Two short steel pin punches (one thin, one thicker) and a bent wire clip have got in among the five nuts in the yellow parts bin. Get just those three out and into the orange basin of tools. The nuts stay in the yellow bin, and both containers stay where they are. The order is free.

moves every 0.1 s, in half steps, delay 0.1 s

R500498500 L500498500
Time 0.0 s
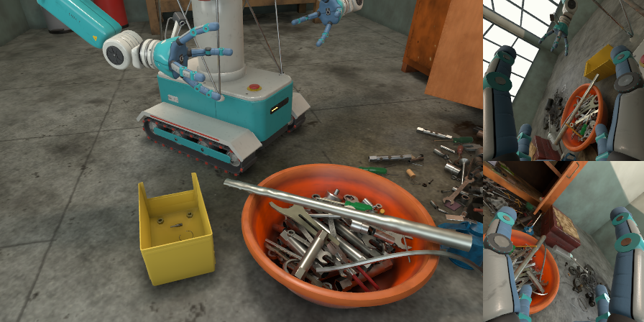C534 R485553418594507467467505406126t500427623i572500623m500572623r428500623e385500453 L553552512434506425429525565126t500573623i573500623m500427623r427500623e613507605

R499504502 L499504502
R499518502e505508482 L499518502e502522501
R499526502e505512473 L497528501e504534500
R501524498e506512476 L500524500e506532501
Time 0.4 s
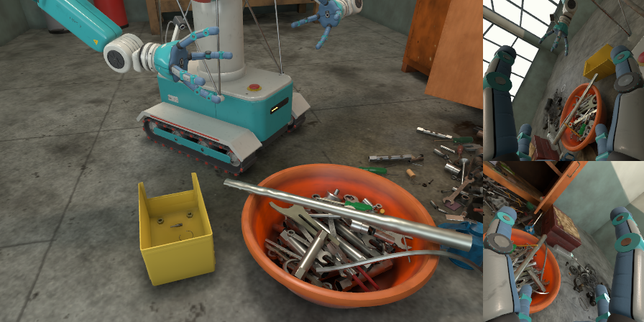C534 R485556418594507468467505406126t500427623i572500623m500572623r428500623e385501452 L553556512434506425428524565126t500573623i573500623m500427623r427500623e613508605

Re504506484 L503506499e504514502
L501498498
hold
hold
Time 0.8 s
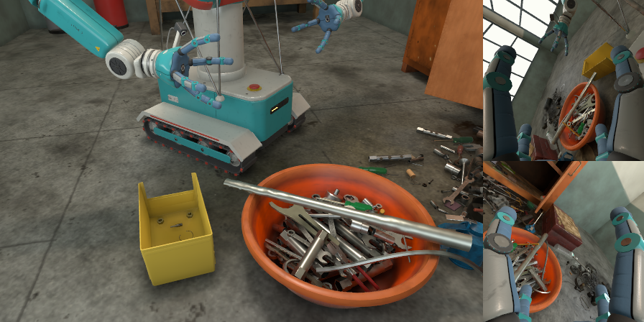C534 R485558418594507467467505406126t500427623i572500623m500572623r428500623e386502448 L553557511434506425428525565126t500573623i573500623m500427623r427500623e614512605

R500498500
Rt500503500i497500500m500497500r503500500
R502504505493496505500t500512500i489500500m500489500r511500500
R503514511487492511500i488500500m500488500r512500500
R506526519478488520500t500510499i489500499m500489499r511500499
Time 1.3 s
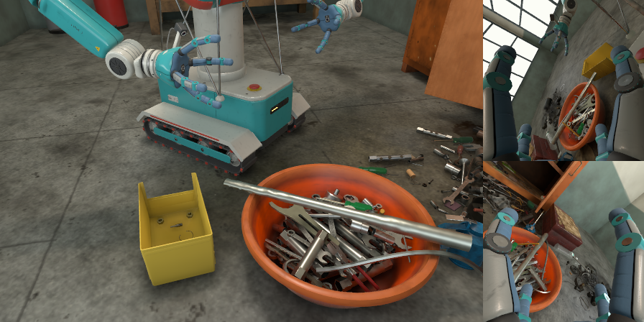C534 R486559418595508468468502405124t500431624i569500624m500569624r431500624e386502448 L553557511434506425428525565126t500573623i573500623m500427623r427500623e614512605

R506536526468482526500t500507499i490500499m500490499r510500499
R507546533457476533500t500506500i489500500m500489500r511500500
R504554539449470539500t500505500i488500500m500488500r512500500
R500558541444464540500t500505500i488500500m500488500r512500500
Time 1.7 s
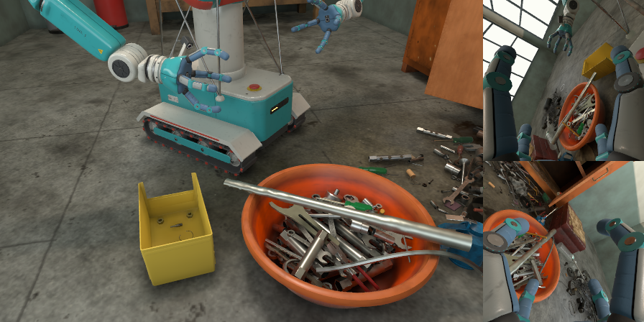C534 R487567423596519477482476405098t500443623i555500623m500555623r445500623e387504448 L553557511434506425428525565126t500573623i573500623m500427623r427500623e614513605

R496560541442460539500t500507500i488500500m500488500r512500500
R492560539441458538500t500508500i488500500m500488500r512500500
R488558535442456537500t500509500i488500500m500488500r512500500
R483556532442452535500t500509500i488500500m500488500r512500500
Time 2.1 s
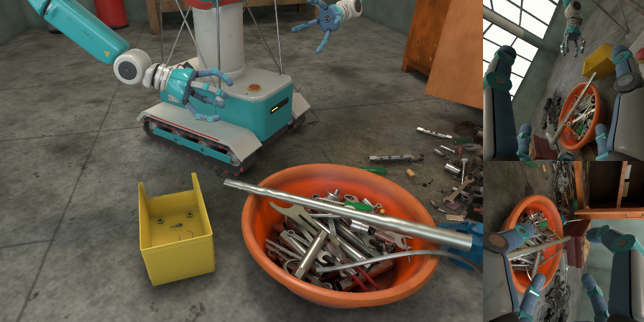C534 R486582433591542493525434429074t500452623i539500623m500539623r461500623e388507446 L553557511434506425428525565126t500573623i573500623m500427623r427500623e614513605

R479554530443450533500t500510500i488500500m500488500r512500500
R477552526445450529500t500512500i488500500m500488500r512500500
R474550522445448529500t500512500i488500500m500488500r512500500
R472532519446446528500t500512500i495500500m500495500r505500500
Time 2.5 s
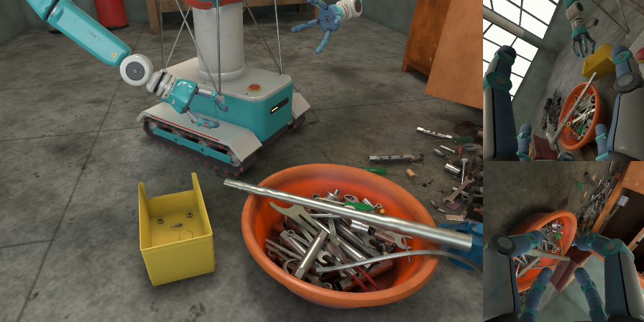C534 R482593439581559502556423469052t500463623i528500623m500528623r472500623e390508442 L553557511434506425428525565126t500573623i573500623m500427623r427500623e614513605

R469514515447442526500t500512500i495500500m500495500r505500500
R467502510448442524500t500507500i498500499m500498499r502500499
R467498507450442525500t500507497i485500494m500485494r515500494
R464496503452440526500t500502500i498500500m500498500r502500500
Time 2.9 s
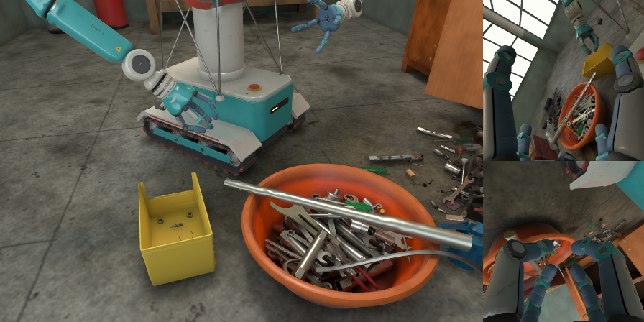C534 R474599442564576505571438533030t500477623i520500623m500520623r480500623e393502431 L553557511434506425428525565126t500573623i573500623m500427623r427500623e614513605

R464496499453438524500t500506498i492500497m500492497r508500497
R463498493454436523500t500515494i483500490m500483490r517500490
R462502491455436524500t500500501i503500501m500503501r497500501
R462512486457436525500t500497503i509500504m500509504r491500504
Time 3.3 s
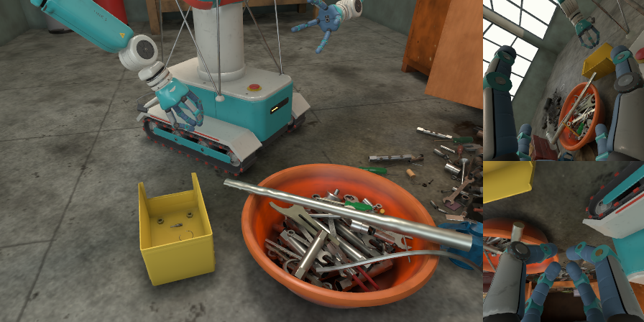C534 R467599442550587503556466575013t500484621i511500619m500511619r489500619e397497421 L553557511434506425428525565126t500573623i573500623m500427623r427500623e614513605

R462524482459434525500t500493504i512500506
R463530480461434526500r493500503
R465532476460434528500
R465534472461434529500m500501500
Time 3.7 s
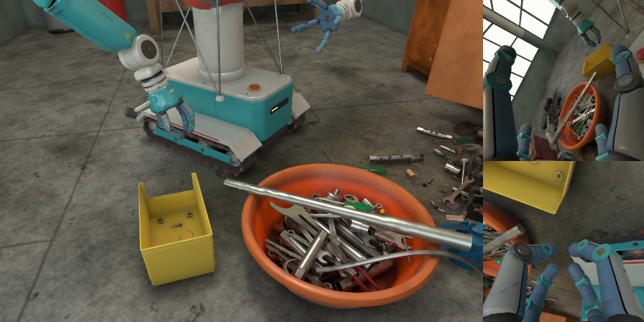C534 R458604438533594494515500599024t500481623i518500623m500518623r482500623e405497411 L553558511434506425428525565126t500573623i573500623m500427623r427500623e614513605

R466536470463432530500
R467538468465434531500
R470538468468436530500
R474534468470440529500
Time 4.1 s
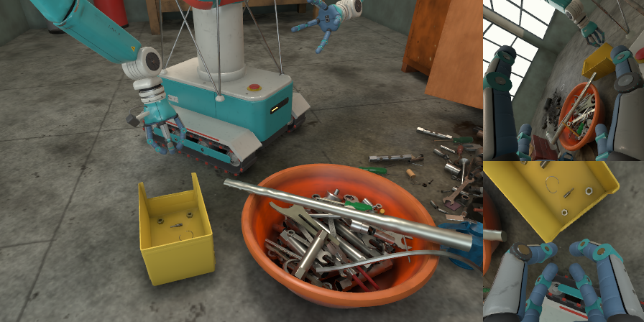C534 R450612431518596480464525590025t500481623i519500623m500519623r481500623e410504409 L553557511434506425428525565126t500573623i573500623m500427623r427500623e614513605

R478528470474448527500
R482522474479458523500
R488518480483468518500
R492514485488476514500
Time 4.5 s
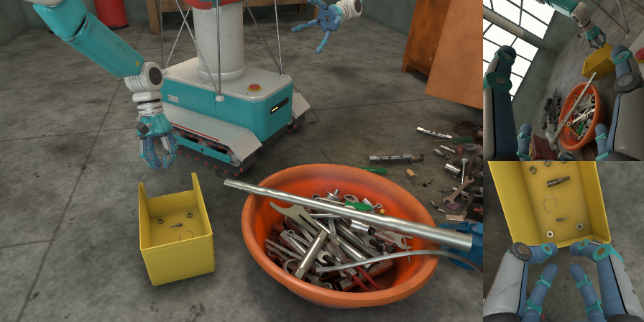C534 R445619423509593466426530561025t500481623i519500623m500519623r481500623e414511409 L553557511434506425428525565126t500573623i573500623m500427623r427500623e614512605

R495510488492484511500
R497504494494492506500
hold
hold
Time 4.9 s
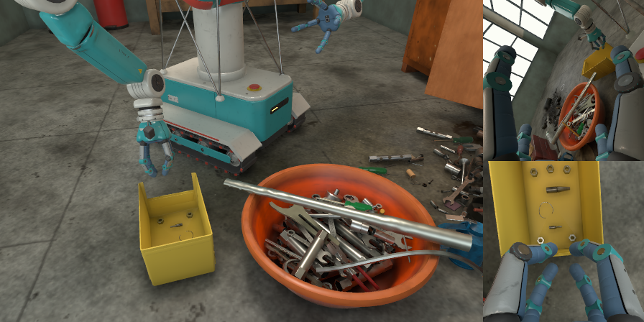C534 R444621421507592461419528551025t500481623i519500623m500519623r481500623e415513409 L553557511434506425428525565126t500573623i573500623m500427623r427500623e614513605

hold
hold
hold
R500496500
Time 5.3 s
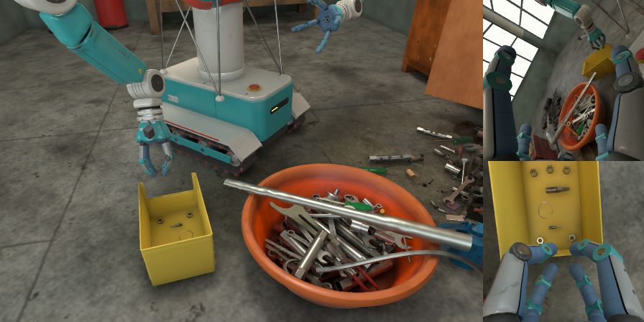C534 R444621421507592461419528551025t500481623i519500623m500519623r481500623e415513409 L553558511434506425428525565126t500573623i573500623m500427623r427500623e614513605

hold
R499496502
hold
hold
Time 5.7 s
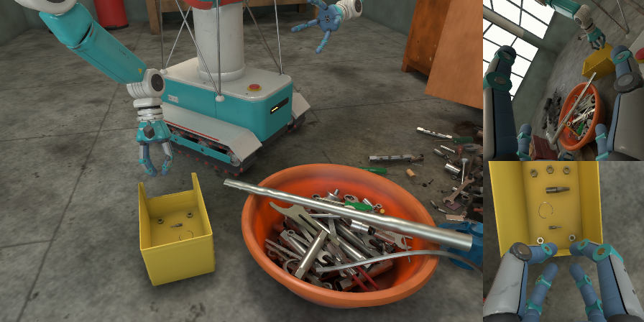C534 R444621421507592461419528551025t500481623i519500623m500519623r481500623e415513409 L553557511434506425428525565126t500573623i573500623m500427623r427500623e614513605

R502508496506498501500
R507518492511496501500
R512534486517496502500
R514546483524494506500
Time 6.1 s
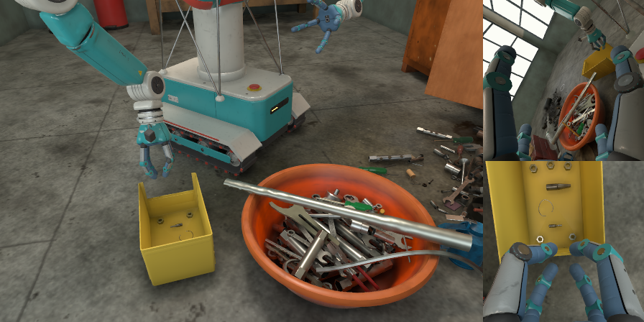C534 R444623421507593465418525551025t500481623i519500623m500519623r481500623e416513408 L553557511434506425428525565126t500573623i573500623m500427623r427500623e614513605

R517554482528494506500
R518554480528494506500
R516546484525494504500
R514536487519496503500
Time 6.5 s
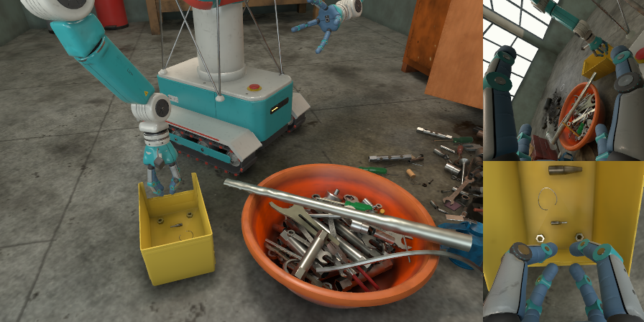C534 R448634417503599483415512551025t500481623i519500623m500519623r481500623e423516404 L553557511434506425428525565126t500573623i573500623m500427623r427500623e614513605

R509526491514496503500
R507516492511498501500
hold
R501500498
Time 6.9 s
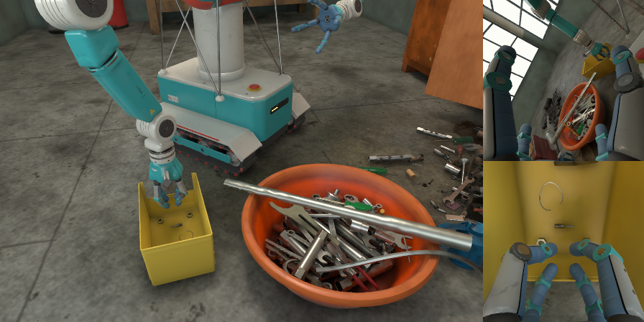C534 R450641415502600495413504550025t500481623i519500623m500519623r481500623e430519402 L553558511434506425428525565126t500573623i573500623m500427623r427500623e614513605

R499498502
hold
R500500500
R501510489
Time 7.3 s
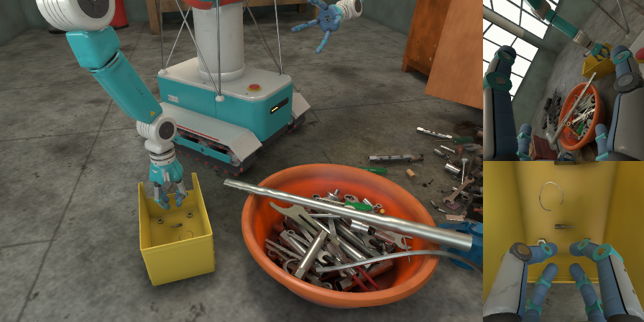C534 R450641415502600496413504550025t500481623i519500623m500519623r481500623e431520402 L553558511434506425428525565126t500573623i573500623m500427623r427500623e614513605

R502522483499502502500
R505534482
R506540485
R501536489
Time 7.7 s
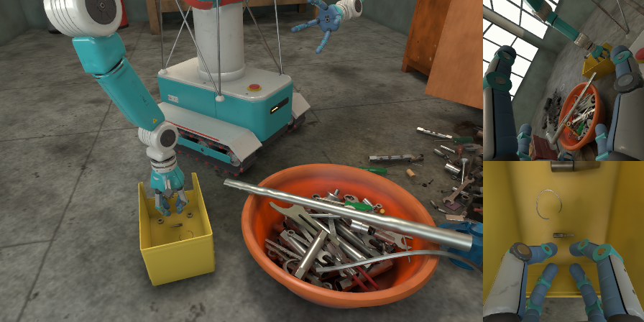C534 R450646412501600495414503551025t500481623i519500623m500519623r481500623e433523403 L553558511434506425428525565126t500573623i573500623m500427623r427500623e614513605

R501530494
R501522498
R500514500
R499506502
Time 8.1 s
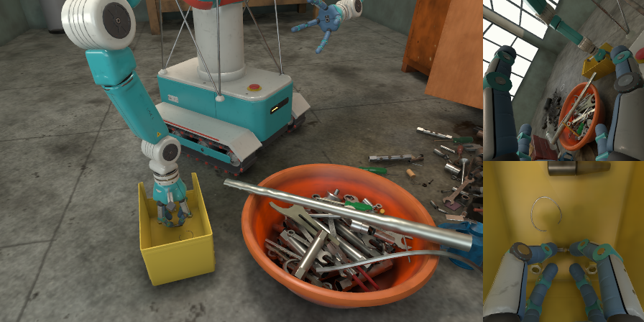C534 R451653411501600495414503551025t500481623i519500623m500519623r481500623e437529406 L553558511434506425428525565126t500573623i573500623m500427623r427500623e614513605

hold
hold
hold
R498500499
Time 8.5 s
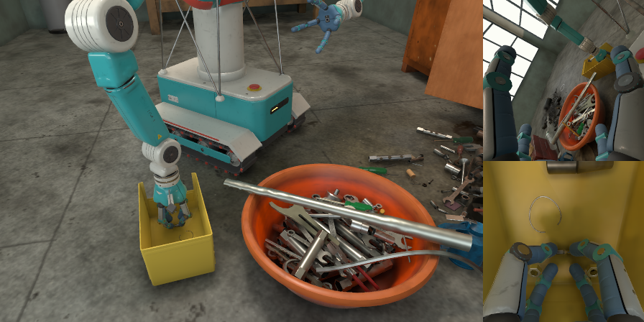C534 R451655411501600495414503550025t500481623i519500623m500519623r481500623e437530406 L553557511434506425428525565126t500573623i573500623m500427623r427500623e614513605

R498504499
R500508500
R500508500
R500508500
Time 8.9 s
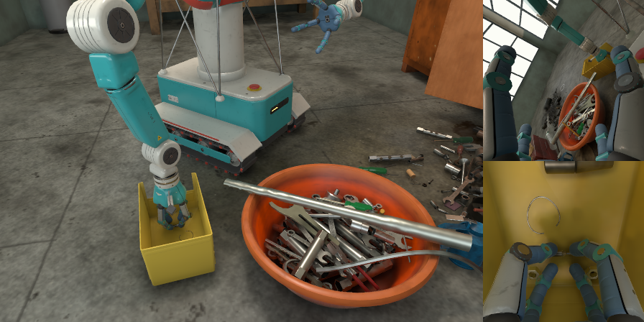C534 R451656411501600495414503551025t500481623i519500623m500519623r481500623e438532407 L553558511434506425428525565126t500573623i573500623m500427623r427500623e614513605

R501508498
R500498500
R500496500
hold
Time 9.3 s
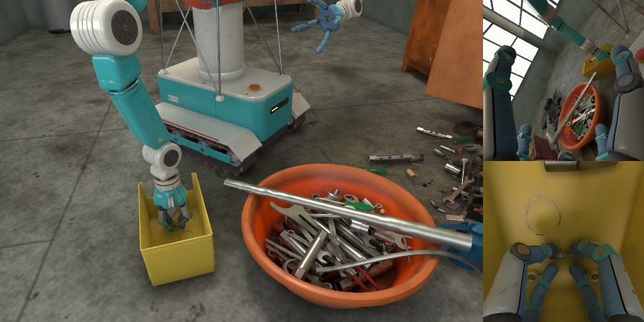C534 R451657411501600495414503550025t500481623i519500623m500519623r481500623e438532407 L553558511434506425428525565126t500573623i573500623m500427623r427500623e614513605

hold
hold
hold
R501502498t500503500i496500500m500497500r503500500
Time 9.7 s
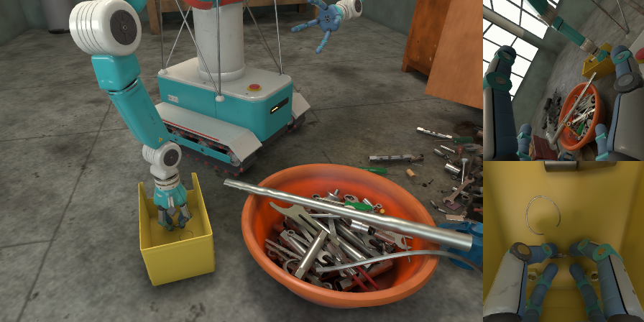C534 R451657411501600495414503550025t500481623i519500623m500519623r481500623e438532407 L553557511434506425428525565126t500573623i573500623m500427623r427500623e614513605

R501504498t500505500i495500500m500496500r505500500
R500504500i494500500m500496500
R500504500t500505500i494500499m500496500r504500500
Rt500505500i494500500m500496501r504500501
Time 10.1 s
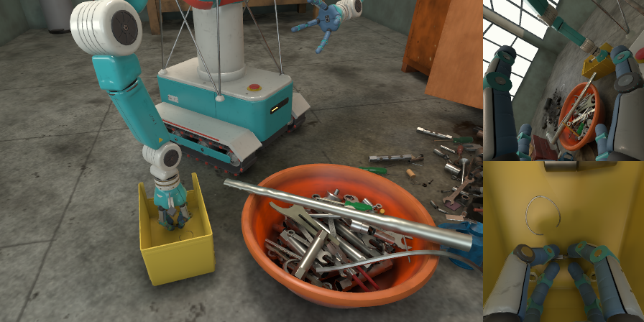C534 R451657411501600495414503550018t500485623i515500623m500516623r485500623e438532407 L553557511434506425428525565126t500573623i573500623m500427623r427500623e614512605

R501504498t500505500i495500500r504500501
Rt500499500i495500500m500496501r498500501
Ri494500499m500496500r498500500
Ri499500499m500495500
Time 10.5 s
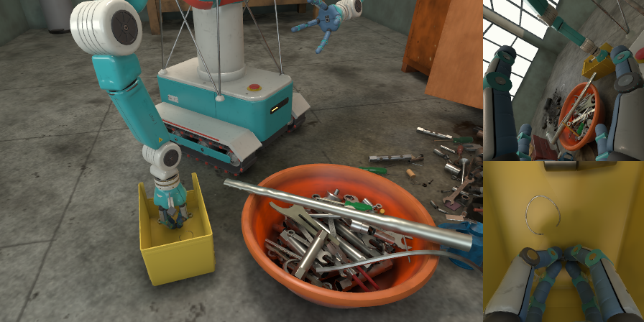C534 R451657411501600496414503550010t500488624i510500624m500512623r488500623e438532407 L553558512434506425428525565126t500573623i573500623m500427623r427500623e614513605

Rt500502500i498500499m500499500r502500500
R502506501498500499500t500508497i491500495m500493496r509500496
hold
R502504501t500506497m500493496
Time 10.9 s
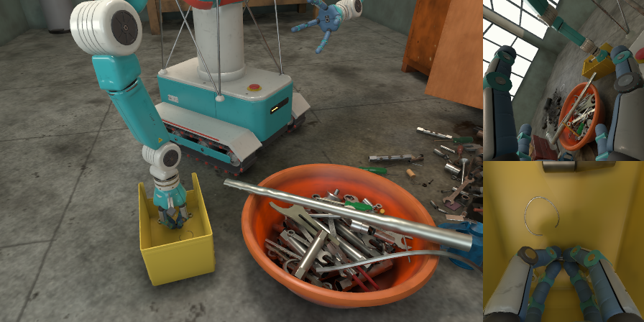C534 R450657411501600495414503550007t500488623i508500623m500509623r487500622e438532408 L553558511434506425428525565126t500573623i573500623m500427623r427500623e614513605

hold
Rt500504498
hold
R502500501
R502490501
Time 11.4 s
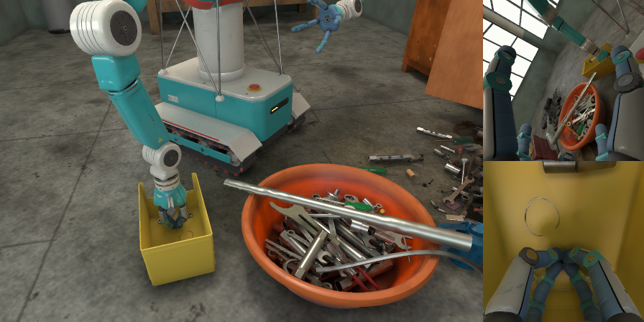C534 R451657411501600494414504550004t500490623i507500622m500508621r488500622e438533408 L553557511434506425428525565126t500573623i573500623m500427623r427500623e614513605

R502472501
R500448500
R500428500t500505497i491501495m500493496r509501496
R500410500t500506497i490501494m500492496r510501495
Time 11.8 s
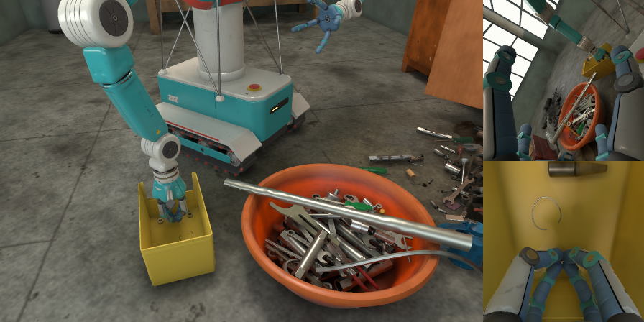C534 R451647411501600494414504551004t500490622i506500622m500507621r489500622e435524403 L553557511434506425428525565126t500573623i573500623m500427623r427500623e614512605

R504398500t500507496i488501493m500491494r511501494
R514394499498498499500t500507496i488500493m500489494r512500494
R529398497496494498500t500508496i487500492m500488493r513500493
R546406500497490496500t500509495i485500491m500487492r514500492
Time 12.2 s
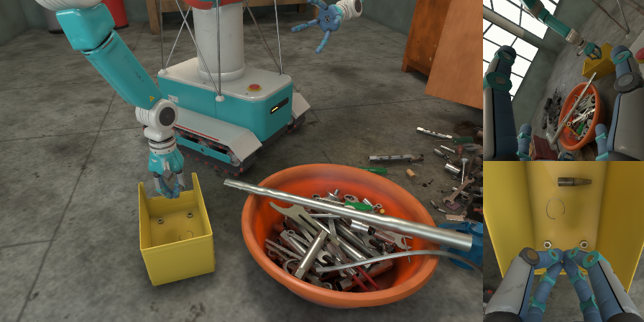C534 R454626410502600493413505549003t500491622i506500622m500507622r490500622e431506395 L553557511434506425428525565126t500573623i573500623m500427623r427500623e614513605

R564418499496486495500t500510495i484500490m500486491r515500491
R582438499492482493500t500511494i483500489m500485490r516500490
R595456497490480493500t500511493i482500488m500484489r518500489
R601474498490478493500t500512492i481500487m500482488r519500488
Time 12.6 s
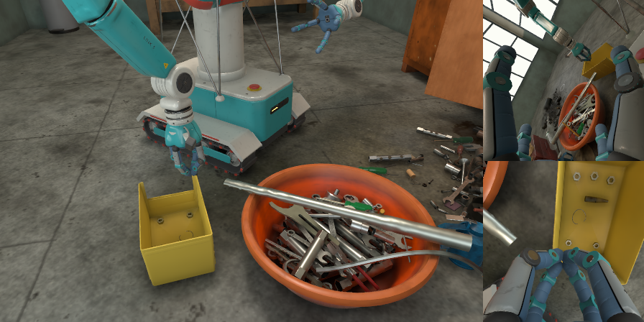C534 R468613410506599489409510539002t500491622i506500622m500507622r490500622e433499392 L553558511434506425428525565126t500573623i573500623m500427623r427500623e614513605

R606486498490478493500t500513492i480500486m500481487r520500487
R607494499490478493500t500514491i479500485m500480486r521500486
R608498497490478493500
R607498496490478493500i478500484m500480485r517500488
